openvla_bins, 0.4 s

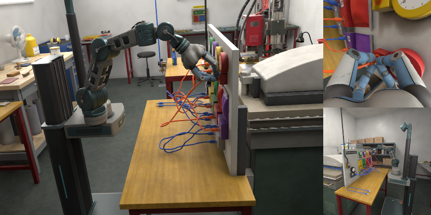R 211 -128 1178, 76 62 21, 44 -24 -87, 9, tips 0 -20 155, 9 0 151, 0 8 150, -18 0 154. Base. Camera 1522, -7 -93 -36

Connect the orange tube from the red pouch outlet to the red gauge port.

86 123 131 128 126 128 17 128 111 137 145 128 140 128 144 140 104 128 144 128 128 128
